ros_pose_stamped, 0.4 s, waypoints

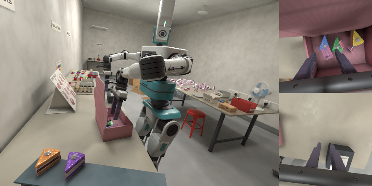R 350 -333 900, 0 0 -100, -4 -100 0, 29. L 370 104 864, 16 2 -99, 5 -100 -1, 62. Base. Camera 547 786 1236, -41 -86 -29, -91 39 13
right_pose: {position: {x: 0.3500, y: -0.3334, z: 0.8997}, orientation: {x: -1.000, y: 0.019, z: 0.000, w: 0.001}}
right_gripper: {position: 0.0285}
left_pose: {position: {x: 0.3703, y: 0.1041, z: 0.8637}, orientation: {x: -0.996, y: -0.026, z: -0.080, w: 0.007}}
left_gripper: {position: 0.0617}
base: {forward: 0.0000, left: 0.0000, turn_left: 0.000}

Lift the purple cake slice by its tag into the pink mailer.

right_pose: {position: {x: 0.3495, y: -0.3324, z: 0.9005}, orientation: {x: -1.000, y: 0.019, z: 0.000, w: 0.000}}
left_pose: {position: {x: 0.3613, y: 0.2623, z: 0.8718}, orientation: {x: -0.959, y: -0.236, z: -0.142, w: 0.063}}
base: {forward: 0.0001, left: 0.0000, turn_left: 0.000}
